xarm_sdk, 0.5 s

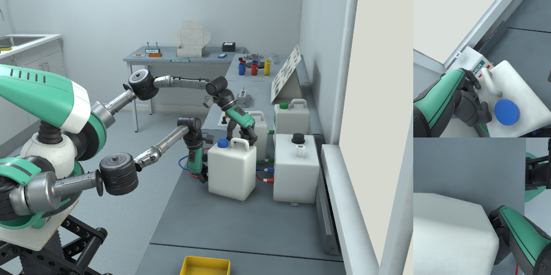R 574 217 897, 55 51 -66, -41 -52 -75, 1, tips 11 37 104, 18 59 108, 7 46 62, -10 44 56, -22 42 51. L 672 216 1016, -3 1 -100, -94 33 3, 18, tips 17 -24 106, 17 -71 107, 6 -43 74, -10 -40 66, -21 -39 59. Base. Camera 746 -1003 1600, -14 90 -41, 99 15 -2
right.set_servo_cartesian([574.0, 217.2, 897.2, -131.3, -4.4, -43.0])
right.set_gripper_position(7)
right.move_thumb(10.7, 36.5, 104.3)
right.move_index(18.2, 59.0, 107.6)
right.move_middle(6.7, 45.6, 62.0)
right.move_ring(-10.2, 43.7, 55.8)
right.move_little(-21.8, 42.4, 50.7)
left.set_servo_cartesian([672.0, 215.7, 1016.3, 178.1, 0.2, -109.2])
left.set_gripper_position(163)
left.move_thumb(17.0, -23.8, 106.2)
left.move_index(16.8, -70.9, 107.4)
left.move_middle(6.4, -43.5, 74.2)
left.move_ring(-10.1, -39.8, 66.1)
left.move_little(-21.2, -39.5, 59.0)
base.move(0.0, 0.0, 0.0)

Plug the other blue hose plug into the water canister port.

right.set_servo_cartesian([579.3, 211.2, 896.3, -129.0, -10.3, -38.8])
right.set_gripper_position(0)
right.move_thumb(21.0, 57.5, 91.3)
right.move_index(24.2, 35.4, 90.7)
right.move_middle(6.7, 45.6, 62.1)
right.move_ring(-10.6, 43.4, 55.3)
right.move_little(-21.3, 42.4, 50.8)
left.set_servo_cartesian([671.1, 218.0, 1000.9, 176.2, 0.5, -109.3])
left.set_gripper_position(142)
left.move_index(17.2, -65.2, 109.4)
left.move_middle(6.4, -43.8, 74.7)
left.move_ring(-10.3, -40.4, 66.3)
left.move_little(-20.9, -39.5, 59.1)
base.move(0.0, -0.1, 0.0)
